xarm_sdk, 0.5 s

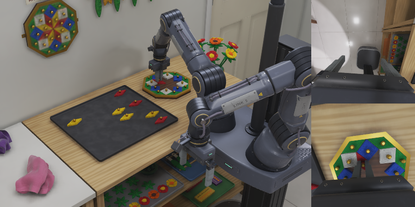R -81 -732 34, 0 -5 -100, -100 -6 0, 11. L 422 140 280, 0 0 -100, 0 -100 0, 110. Base. Camera 1109 868 1189, -49 -67 -55, -81 59 0
right.set_servo_cartesian([-80.9, -731.8, 34.1, 179.9, -3.0, -86.6])
right.set_gripper_position(86)
left.set_servo_cartesian([422.1, 140.4, 280.0, -179.9, 0.1, 0.0])
left.set_gripper_position(850)
base.move(0.0, 0.0, 0.0)

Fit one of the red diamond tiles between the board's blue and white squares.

right.set_servo_cartesian([-80.5, -732.6, 33.2, 179.9, -2.9, -86.6])
right.set_gripper_position(260)
left.set_servo_cartesian([422.2, 140.2, 280.0, -180.0, 0.1, 0.0])
